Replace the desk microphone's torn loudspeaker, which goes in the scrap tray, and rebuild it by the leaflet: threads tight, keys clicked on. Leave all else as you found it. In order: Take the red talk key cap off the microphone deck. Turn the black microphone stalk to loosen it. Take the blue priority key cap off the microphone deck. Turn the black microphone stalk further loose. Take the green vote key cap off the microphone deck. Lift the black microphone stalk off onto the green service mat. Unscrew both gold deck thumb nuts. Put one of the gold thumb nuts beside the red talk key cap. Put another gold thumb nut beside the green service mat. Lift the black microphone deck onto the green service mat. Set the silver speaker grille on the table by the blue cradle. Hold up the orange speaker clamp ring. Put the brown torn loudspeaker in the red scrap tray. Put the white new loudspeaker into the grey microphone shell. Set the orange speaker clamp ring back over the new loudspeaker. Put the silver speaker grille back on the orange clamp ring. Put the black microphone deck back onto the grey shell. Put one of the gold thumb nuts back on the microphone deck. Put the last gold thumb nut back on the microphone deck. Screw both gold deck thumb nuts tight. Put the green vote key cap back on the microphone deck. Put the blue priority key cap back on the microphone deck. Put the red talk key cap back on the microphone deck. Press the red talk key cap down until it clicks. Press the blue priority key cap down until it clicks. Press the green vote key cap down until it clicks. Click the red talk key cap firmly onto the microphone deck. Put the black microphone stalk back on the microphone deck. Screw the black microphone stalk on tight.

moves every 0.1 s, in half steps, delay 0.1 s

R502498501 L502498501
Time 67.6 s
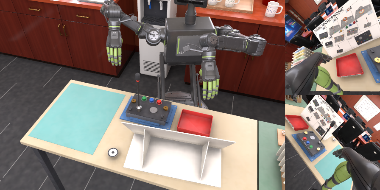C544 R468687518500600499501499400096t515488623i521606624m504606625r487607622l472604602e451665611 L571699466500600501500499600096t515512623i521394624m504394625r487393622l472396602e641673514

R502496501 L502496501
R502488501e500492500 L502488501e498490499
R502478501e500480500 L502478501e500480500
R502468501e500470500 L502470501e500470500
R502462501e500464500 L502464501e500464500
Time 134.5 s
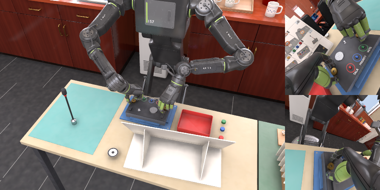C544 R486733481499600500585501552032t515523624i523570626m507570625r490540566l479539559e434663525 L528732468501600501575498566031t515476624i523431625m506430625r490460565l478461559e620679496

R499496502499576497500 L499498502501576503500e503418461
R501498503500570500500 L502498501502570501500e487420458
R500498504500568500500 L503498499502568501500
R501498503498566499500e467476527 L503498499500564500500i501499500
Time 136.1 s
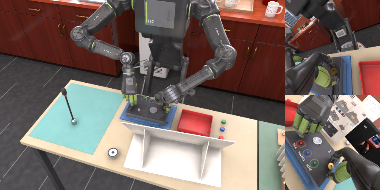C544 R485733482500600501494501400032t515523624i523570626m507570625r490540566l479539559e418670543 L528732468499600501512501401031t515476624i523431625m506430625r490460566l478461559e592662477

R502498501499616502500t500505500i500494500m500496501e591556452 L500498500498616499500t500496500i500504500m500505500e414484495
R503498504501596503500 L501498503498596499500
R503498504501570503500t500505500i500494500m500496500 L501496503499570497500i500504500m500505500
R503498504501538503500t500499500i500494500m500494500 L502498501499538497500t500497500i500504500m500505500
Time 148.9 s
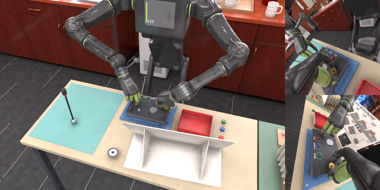C544 R485732482499600501557501418031t515524624i524570625m506570625r490541566l478539559e413657543 L528732468500600501570501429030t515476624i524431625m507430626r490459566l478461560e606660480

R501498498497600501500 L499498502500598500500
R501498498499612502500e558564466 L499498502498608499500
R500498500500616500500 L499498502499614497500
R502498501499616502500t500501500i500498500m500497500e588558453 L500498500499616497500t500498500i500501500m500503499e408484494
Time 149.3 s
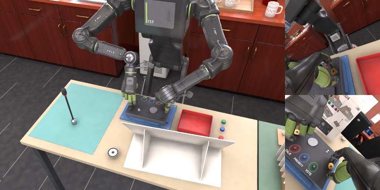C544 R485732481500600501476501403031t515524624i524570625m506570625r490541566l478539559e421671541 L528732468499600501494501400030t515476624i524431625m507430626r490459566l478461560e588661476

R503500504501600503500t500504500i500495500m500495500 L499498502498600499500t500496500i500504500m500506499
R503498504501576503500m500495500 L500496500498576499500t500496500m500505500
R503498504501546503500i500495500m500495500 L502498501499546497500t500496500i500504500m500504500
Rt500503500i500495500m500495500 Lt500496500i500504500m500499500
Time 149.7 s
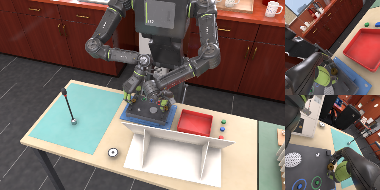C544 R486732482500600500421500438024t515527624i524566625m506565625r490541566l478539559e437682534 L528732468500600501433501426023t515472624i524434625m507435625r490459566l478461560e574658475

Rt500503500i500495500m500495500
Rt500503501i500495500m500500499 Lt500501500i500504500
R501500503500500500500t500499500i500494500m500501499 L501498503i500504500
Rt500503499i499498499m500497499 Lt500497499i499501500m500502500l500500499
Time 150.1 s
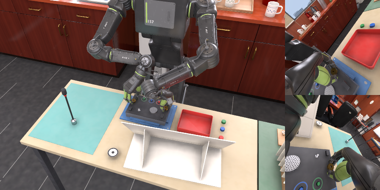C544 R486732482499600500419500441019t515528625i524561626m506563625r490541566l478539559e440683533 L528732468501600501431501428020t515471624i524437625m507434625r490459566l478461560e572658475

Rt501507498i499497499m500494499r500500498l501500498 Lt500494499r500500497l501500497
Rt501510498i499497498m500493499r500500497 Li499500499
R501498503500488500500t501508498m500495498l501500497 L501498503499488502500i500502499m500502499
R501498503500448500500r500500497e455470512 L500498504499448502500t500494499i500504499m499503499r500500497l500500498e521506499
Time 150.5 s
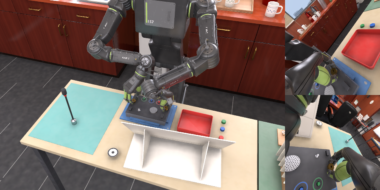C544 R486732482499600501420500440017t515529624i524561625m507562626r490541563l479539558e440683533 L528732468501600501431501427018t515469624i523437625m507435625r490460563l479461557e572658475

R501498503500408500500t500507498i499496499r500500497l500500498 L500498504500410500500t501494498l500500498
R501498503500390500500l500500498 L501498503500390500500t501493498r500500497l500500498
R500498504501384498500t499509498m499495499r500500497l500500498e415440544 L501498503499384502500m500504499r500500497l501499498e583510506
R500498504501382498500t499510497i499495498m499494498l500501498 L501498503499382502500t501492498i499504499l501499498
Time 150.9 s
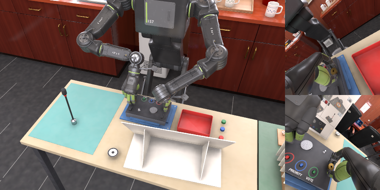C544 R486732481499600501475500403017t516529624i524561625m507562625r490540560l479539555e426675538 L528732468501600500493500400017t515469624i524438625m506436625r491460560l479461555e582660476

R500498504500388500500t499510497r500501497l500501498 L501498503500390500500t501491498i499505499r499499497l500499498
R498498504500406500500i499494498l500501498e467434509 L501498503502408501500t501492498i499504499l500499498e580500518
R498498504501422498500l500501498 L499498502499424502500t501491498i499504499
R499500506502430496500r499501498e499422473 L499498502499430502500r500499499l500499499
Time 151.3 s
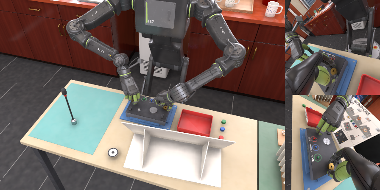C544 R486732481498600500550501413016t516530624i524561625m506562626r490541557l478541552e414661543 L528732468501600501564501423017t514469624i524438625m506436625r490459557l479459552e602661479

R497500505501440498500 L499498502499438502500t502493499i499503499m500503499
R496500503500450500500 L499498502500448500500r500498499
R497500501500454500500e512486484 L499498502500454500500t501493498e529484509
R497498501500454500500e504530500 L499498502500454500500
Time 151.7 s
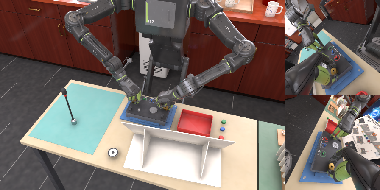C544 R486732481499600499582501442016t515530624i524561625m506562625r490542556l478541551e415647538 L528732468500600501591500458017t515469624i524438625m506436625r490457556l478459552e613659483

R497498501500454500500e503554508 L499498502498454499500
R497498501503450499500e512564503 L499500502498450499500
R497498501503444499500 L499500502500444500500
R497498501500440500500t498509498m500493497r500501500l500501499 L499500502500442500500e519504511
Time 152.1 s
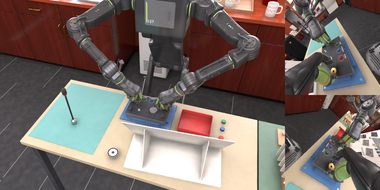C544 R486732481499600500597501476016t516530624i524561625m506562625r490542556l478541551e416656539 L528732468501600501600499494017t515469624i524438625m506436625r490457556l478459551e618655484

R497498501500438500500 L499500502500440500500e521534521
R497498501500434500500 L498500504500434500500e520564532
R497498501500426500500 L499500502500426500500t502491498i499504499m500504499e511576534
R497498501501422503500 L500500500498420499500t502490497m500504498
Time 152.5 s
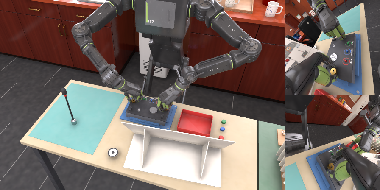C544 R486732481500600500597500524016t515530624i524561625m506562625r490543556l478542551e423660533 L528732469500600502591499541017t514469624i524438625m506436625r490457556l478459551e623661489

R497498501501410503500 L500500500498408499500t502489497i499505498m500505498
R498498499499396502500 L500498500498394499500l500500499
R498498499500388500500e595490445 L500498500498386499500
R498498499501384503500t499508498i499496499 L500498500499384497500t501491498i499505499m500504499
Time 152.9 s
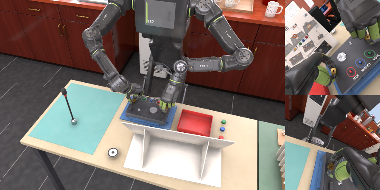C544 R486732482500600499566500576016t515530624i524560625m506562625r490543556l478542551e438662522 L528732469500600501551499586017t515469624i524438625m506436625r490457556l478459551e618676493

R498498499501400503500t499504499i500498499m500497499 L500498500499400497500t501496499i500502499m500502499
R500498500501424503500t500499500i500501500m500501500e551486480 L500498500499424497500t500500499i500499500m500499500l500500501
R500498500499454502500t500497500i500503500m500503500 L499498502499454497500t500502500i500497500m500497500
R499498502499482502500t500495500i500505500m500504500 L501498503501482498500t500503500i500495500m500495500
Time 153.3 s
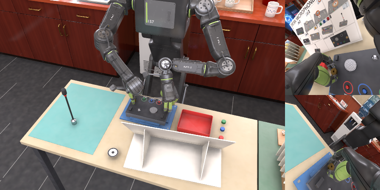C544 R486732481500600500494500600019t515529624i524562625m506563625r490543556l478542551e453659515 L528732468499600501476499597019t514471624i524437625m506436625r490457556l478459551e600688493

Rt500494500i500508500m500507500r500498502l500499501 L501498503501496498500t501503500i500495500
R501498503500502500500t500497500r501497504l501497503 L499498502501502498500i500497500
R501498503500532500500i500504500m501503500r500498506l501498504 L498498504500532500500t500502500i500498500r500501501l501500501
R498498504500576500500l501498506 L499500502500576500500r500500503e570456491
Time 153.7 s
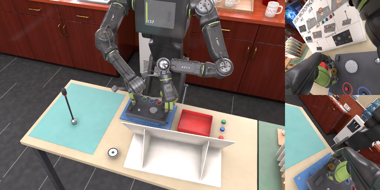C544 R486732481500600500493500600031t515524624i524570625m506570625r490540559l478540553e454658514 L528732468500600501476499597027t515474624i524432625m506431625r490457556l478459551e598690493

R498498504497602501500r500500503 L501498503500604500500t500502500i500498500m500499500r500501504l501503504
R498498504498612499500r500500502l500500504e417510540 L500496504500614500500r500501503l500501503
R498498504501610498500r500500502l500500502 L500496504500612500500i500499501m500499501r500503504l501502504
R498496504500604500500r500500502l500500502 L500496504501604503500r500502504l501501503
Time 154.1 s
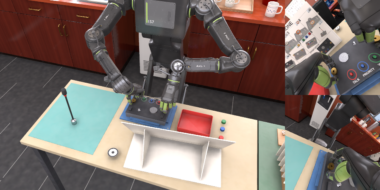C544 R486732481499600500556501583031t515524624i524570625m507570625r490540563l478539558e441661520 L528732468501600501540498592030t515476624i524431625m506431625r490458560l478461555e615678492

R498498504498594499500r500500502e424502553 L499498502501594503500l501501503e534434489
R498498504499582497500r500500502 L500496500501580503500r500500502
R499496502499572497500 L500496500501572503500r500500502l500500501
R501498503498568499500 L501496503502568501500r500500502l500500501e488450474
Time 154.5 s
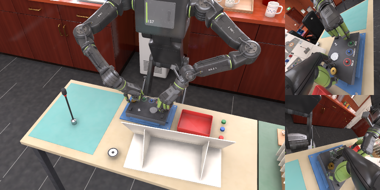C544 R485732481499600501598501520031t515524624i524570625m507570625r490540566l478539560e426661531 L528732468501600501593499538031t515476624i524430626m506430626r490460564l479462558e623665491

R501498503498566499500 L500496500500566500500e477450469
R499496502498564499500e469470523 L499496497499564502500l500499501
R498498504500562500500 L500498500501562503500
R501498503500562500500 L499496502502564501500
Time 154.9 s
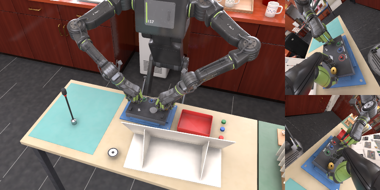C544 R485732481499600500596501471031t515524624i524570625m507570625r490540566l478539560e417658538 L528732468501600501599499490031t515476624i524430626m506430626r490460566l479461559e619657486

R501498503500558500500e491462500 L498496504500560500500
R500498504500554500500 L498496504500554500500
R502498505500550500500 L501498503500550500500
R502498505498550499500 L499498502500550500500e459506485
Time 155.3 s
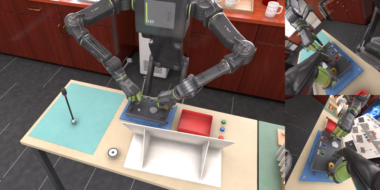C544 R485732481499600500576501435031t515524624i524570625m507570625r490540566l478539560e414651540 L528731468500600501586500449031t515476624i524430626m506430626r490460566l479461560e613660483

R499498502498556499500 L499498502500556500500
R498498499500572500500 L499498502500572500500
R501498498500586500500e520564500 L499498502500584500500e418500477
R503498499497600501500 L497498501500596500500
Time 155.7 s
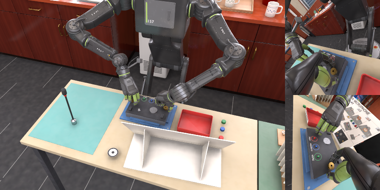C544 R485732482499600501537501407031t515524624i524570625m507570625r490540566l478539560e414660544 L528732468500600501552501414031t515476624i524430626m506430626r490460566l479461560e602661479

R500498500499612502500e557566467 L500498500498610499500
R500498500500616500500 L501498503498616499500
R502498501499616502500t500502500i500498500m500497500e589556452 L499496502499616497500t500499501i500504500m500503500e410486493
R503500504501600503500t500504500i500495500m500495500 L499498502499600497500t500496501i500506500m500506500
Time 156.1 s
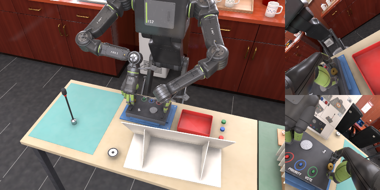C544 R485732481500600501466501406031t515524624i524570625m507570625r490540566l478539560e425674539 L528731468499600501483501401031t515476624i524430626m506430626r490460566l479461560e583660476

R503498504501576503500m500495500 L500498500498576499500i500506500
R503498504501546503500t500504500i500495500m500495500 L502498501498544499500t500494500i500506500m500506500
Rt500504500i500495500m500495500 L501498503498518499500t500494500i500506500m500506500
Rt500504500i500495500m500495500 Lt500494499i500501499m500500499
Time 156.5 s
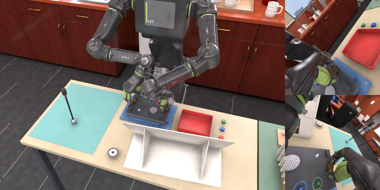C544 R486732482499600500419500441021t515528624i524564625m507564625r490540566l478539560e439683533 L528731468500600501431501428019t515471625i524437626m506436626r490460566l479461560e573658475

Rt500499500i500495500m500499500 L500498500t500496499i499503499m500502499
R501500503500500500500t500503499i499499499m500498499 Lt500492497i499504498m500504498r500500499l500500499
R501500503t501508498i499498499m500496498r500500498l501500498 Lt501489496i499508498m500507497r500500497l501500497
R501500503500498500500t501510498i499498499r500500497 L501498503500498500500t501488497m500508497
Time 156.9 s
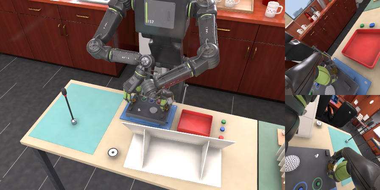C544 R486732482499600500419500442019t515528624i524562625m507562626r490540566l478539560e439683532 L528731468500600501430501428017t515470624i524438626m506436626r490460565l479461559e573658475

R501498503500468500500t501508498l501501497e471480504 L501498503500468500500r500500497e507500499
R500498500500426500500i499496499r500500497 L501498503500426500500r500500497l500500498
R500498500500398500500t500507498r500500497l501500497 L501498503500398500500l500500498
R500498500500386500500t500508498m499495498r500500497l500500498e413442543 L501498503500386500500r500500497l500500498e575512505
